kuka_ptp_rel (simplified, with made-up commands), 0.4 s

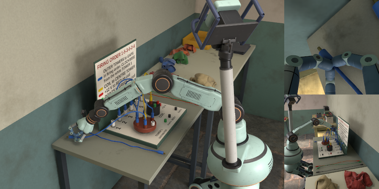R joints -25 52 62 -18 17 -167, 705 341 30, 59 25 -77, -69 -34 -64, 2, tips 0 -6 127, 10 3 132, -11 3 132. Torso joints 193. Base. Camera -289 1432 1048, 41 -78 -47, -88 -47 0

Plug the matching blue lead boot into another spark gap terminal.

PTP_REL {A1 0.02, A2 -0.55, A3 -0.02, A4 0.58, A5 0.51, A6 -0.61}
GRIP(0.0)
SET_index({index_x 0.9, index_y -0.6, index_z 1.8})
SET_middle({middle_x -0.9, middle_y -0.5, middle_z 1.8})
